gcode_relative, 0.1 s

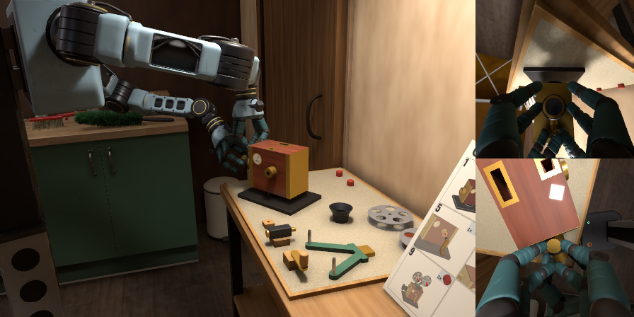R 503 -115 143, -3 -17 -99, -99 12 1, 15, tips 18 -17 131, 19 15 131, -19 6 128, -19 -6 128. L 492 -87 85, 17 -75 -64, 97 23 0, 36, tips 19 26 131, 19 -26 131, -19 -26 131, -19 27 131. Base. Camera -81 -1028 456, 48 82 -31, 85 -52 -5

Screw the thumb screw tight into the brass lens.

T1 G91 G1 X-3.4 Y0.2 Z0.1 A0.3 B-0.4 C10.3 S1.1
T1 M100 (thumb) 0.1 -2.3 1.2
T1 M100 (index) 0.0 3.1 1.1
T1 M100 (middle) 0.0 2.3 1.1
T1 M100 (ring) 0.0 -2.3 1.1
T2 G91 G1 X0.0 Y0.0 Z0.0 A0.0 B0.0 C0.0 S36.2
